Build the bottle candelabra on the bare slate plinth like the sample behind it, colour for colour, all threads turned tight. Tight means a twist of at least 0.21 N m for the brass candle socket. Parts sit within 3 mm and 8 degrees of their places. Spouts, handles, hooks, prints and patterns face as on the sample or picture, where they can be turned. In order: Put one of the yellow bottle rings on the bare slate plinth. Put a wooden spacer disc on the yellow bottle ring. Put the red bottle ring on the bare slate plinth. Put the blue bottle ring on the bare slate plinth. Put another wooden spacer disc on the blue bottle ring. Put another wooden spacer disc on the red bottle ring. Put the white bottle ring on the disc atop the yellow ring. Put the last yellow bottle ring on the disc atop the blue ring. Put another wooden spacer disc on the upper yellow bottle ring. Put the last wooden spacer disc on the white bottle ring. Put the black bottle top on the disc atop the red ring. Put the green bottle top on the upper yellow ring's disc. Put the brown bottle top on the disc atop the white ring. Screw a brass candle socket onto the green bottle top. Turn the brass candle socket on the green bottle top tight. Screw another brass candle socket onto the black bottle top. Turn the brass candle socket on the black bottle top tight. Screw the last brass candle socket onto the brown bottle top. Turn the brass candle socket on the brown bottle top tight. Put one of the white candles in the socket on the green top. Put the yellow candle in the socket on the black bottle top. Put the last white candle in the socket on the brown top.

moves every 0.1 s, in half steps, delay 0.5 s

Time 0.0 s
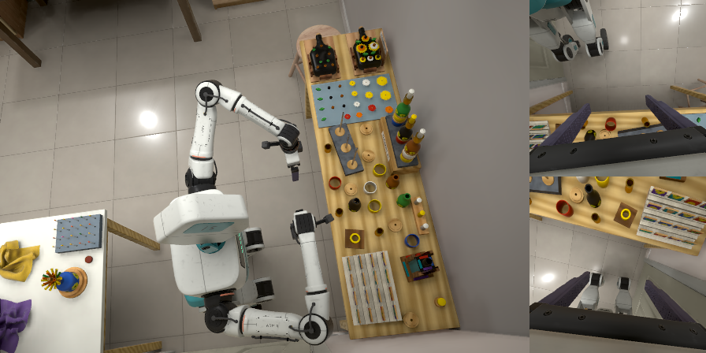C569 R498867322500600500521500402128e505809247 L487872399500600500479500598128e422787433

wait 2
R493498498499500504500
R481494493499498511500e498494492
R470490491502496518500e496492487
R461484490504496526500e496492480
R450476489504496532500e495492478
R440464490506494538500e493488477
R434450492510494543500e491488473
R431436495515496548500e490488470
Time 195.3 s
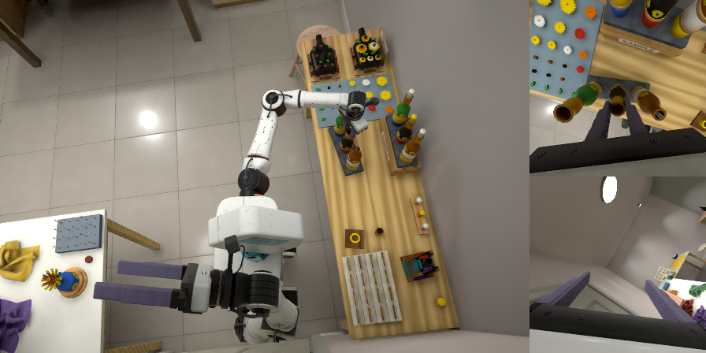C569 R413669271403476508480591536128e482760253 L548884435500600500536500407031e474826443

L498502501500602500500
L499502503500600500500
L499500503500600500500
L501500502500600500500e502496499
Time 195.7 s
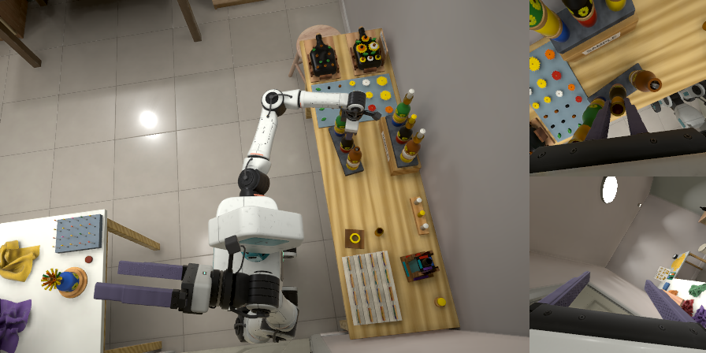C569 R413669271403476508480591536128e481760253 L548884435500600500462500407031e474826443

L501500502502600499500
L501500502502600499500
L501500502502602499500
L501500502500602500500
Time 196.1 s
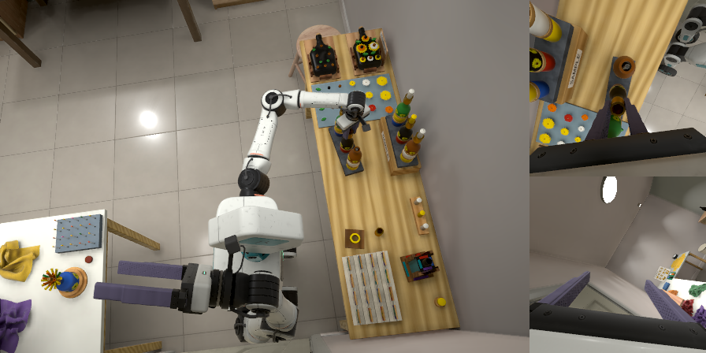C569 R413669270403476508480591536128e481760253 L548884435500600500409500459031e474826443

L501500502500600500500
L501500502502600499500e502496499
L501500502502600499500
L501500502500594500500
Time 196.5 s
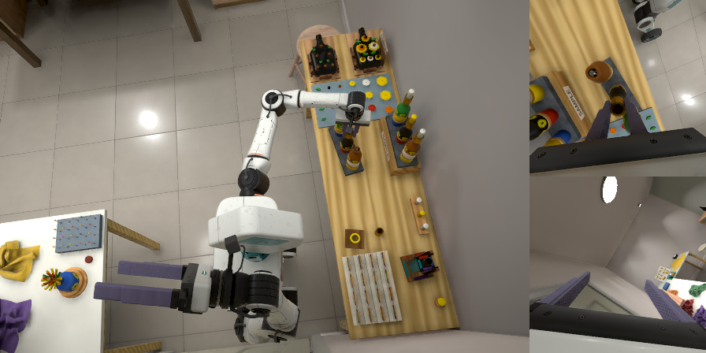C569 R413669271403476508480591536128e482760253 L548884435500600500405500533031e474826443

L501500502500560500500
hold
hold
hold
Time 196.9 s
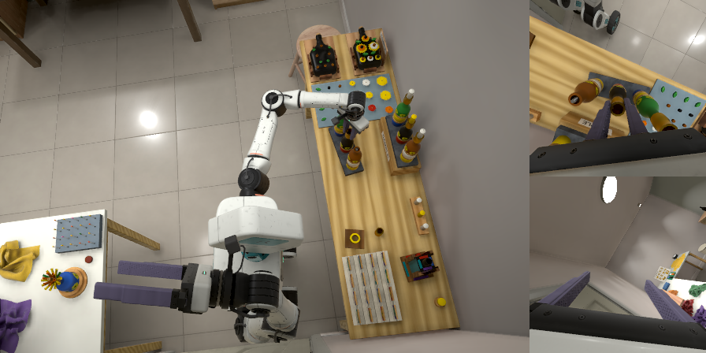C569 R413669271403476508480591536128e483759253 L548884435500600500454500589031e474826443

L500500500500500500510
L500500500500500500509
hold
hold
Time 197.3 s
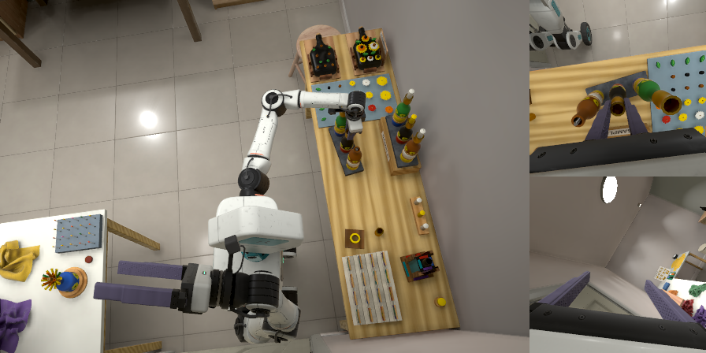C569 R413669271403476508480591536128e483760253 L548884435500600500488500599031e474826443

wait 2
L500500500500476500500
L500500500500432500500
L500502500500402500500
L500502500500394500500e497494499
